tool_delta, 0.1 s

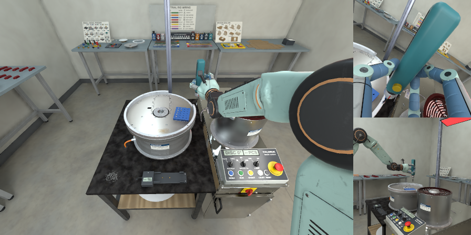R 122 328 622, -13 12 98, 99 -1 13, 23, tips 0 -33 146, 8 11 141, -8 11 142. Base. Head -1 43. Camera 737, 0 68 74, 100 0 0

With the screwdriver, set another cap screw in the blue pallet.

R487453519508500500485t500539478i502476493m498475493 B500500500 E500500
